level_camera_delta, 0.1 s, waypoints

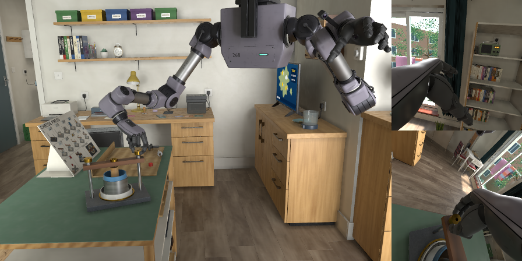R -255 408 1323, 0 100 0, 93 0 -36, 24, tips 15 30 124, 22 69 125, 5 70 125, -11 40 66, -27 37 59. L 369 9 813, -52 59 -62, -45 42 79, 96, tips 15 12 123, 26 -105 124, 5 -106 125, -16 -106 122, -40 -102 103. Base. Camera 607, -1 24 97, 100 2 0

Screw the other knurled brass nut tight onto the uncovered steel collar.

R501500500500553501483t503530487i499483495m500485494r500500498l500500498 L500500500 B501500500
